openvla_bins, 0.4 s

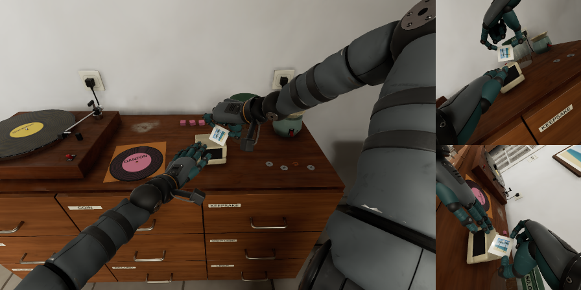R 12 -42 626, -7 38 92, -89 -45 12, 28, tips 17 18 107, 16 77 108, 6 45 63, -10 43 56, -22 42 51. L -58 102 624, 30 44 85, -14 90 -42, 31, tips 55 -104 74, 27 -144 97, 5 -156 98, -18 -145 97, -40 -123 85. Camera 1202, 0 -79 -61

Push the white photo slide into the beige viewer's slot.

115 113 140 164 120 86 34 128 128 128 128 128 128 128 128 128 128 128 128 128 128 128 128 128 128 128 128 128 42 128 128 128 128 128 128 127 128 128 128 128 128 128 128 128
